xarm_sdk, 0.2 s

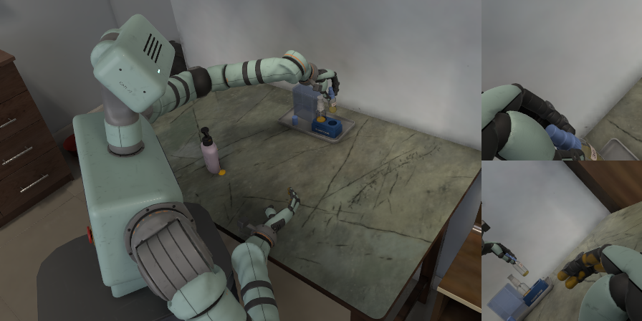R 380 50 88, 28 96 5, 96 -28 0, 43, tips -22 21 90, 18 76 105, 4 77 105. L 690 282 162, 24 -1 -97, -92 -33 -23, 13, tips 13 -25 104, 17 -51 105, 3 -51 105. Base. Camera 88 -700 887, 21 74 -64, 92 -38 -14
right.set_servo_cartesian([380.4, 50.0, 87.6, 4.8, -87.1, -110.9])
right.set_gripper_position(450)
right.move_thumb(-21.9, 21.2, 89.8)
right.move_index(17.6, 76.4, 104.8)
right.move_middle(3.7, 76.6, 105.0)
left.set_servo_cartesian([690.5, 282.2, 161.9, -166.8, -5.1, -71.6])
left.set_gripper_position(140)
left.move_thumb(12.9, -25.2, 104.2)
left.move_index(17.2, -51.0, 105.3)
left.move_middle(2.9, -51.2, 105.0)
base.move(0.0, 0.0, 0.0)

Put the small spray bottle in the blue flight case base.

right.set_servo_cartesian([380.4, 49.9, 87.8, 5.0, -87.0, -111.0])
right.set_gripper_position(444)
right.move_thumb(-22.2, 20.8, 89.6)
right.move_index(17.7, 76.4, 104.8)
right.move_middle(3.7, 76.7, 104.9)
left.set_servo_cartesian([690.3, 281.9, 136.9, -166.5, -5.1, -71.5])
left.set_gripper_position(0)
left.move_thumb(14.1, -38.2, 100.1)
left.move_index(16.7, -42.5, 102.1)
left.move_middle(3.4, -47.0, 103.2)
